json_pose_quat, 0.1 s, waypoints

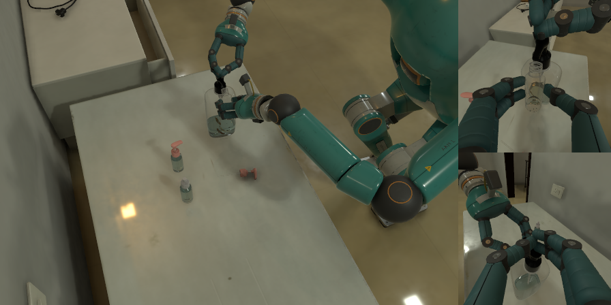R 619 -183 668, 55 76 -35, 84 -52 18, 0, tips 0 -4 145, 12 4 146, -12 5 146. L 617 -127 602, 27 -76 -59, -96 -28 -9, 25, tips 0 21 145, 12 -21 146, -12 -21 146. Camera 886 600 1455, -20 -55 -81, -94 35 0
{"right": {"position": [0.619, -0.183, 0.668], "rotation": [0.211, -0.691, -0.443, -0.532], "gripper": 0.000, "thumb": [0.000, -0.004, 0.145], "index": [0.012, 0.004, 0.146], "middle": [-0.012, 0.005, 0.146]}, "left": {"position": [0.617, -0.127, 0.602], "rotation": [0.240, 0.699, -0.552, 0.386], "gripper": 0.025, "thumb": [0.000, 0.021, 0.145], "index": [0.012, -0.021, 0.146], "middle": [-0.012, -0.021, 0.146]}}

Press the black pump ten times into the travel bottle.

{"right": {"position": [0.619, -0.183, 0.684], "rotation": [0.213, -0.698, -0.444, -0.520], "thumb": [0.000, -0.002, 0.144], "index": [0.012, 0.002, 0.145], "middle": [-0.012, 0.002, 0.145]}, "left": {"position": [0.618, -0.127, 0.600], "rotation": [0.242, 0.697, -0.555, 0.384], "gripper": 0.011, "thumb": [0.000, 0.007, 0.140], "index": [0.012, -0.010, 0.143], "middle": [-0.012, -0.010, 0.143]}}
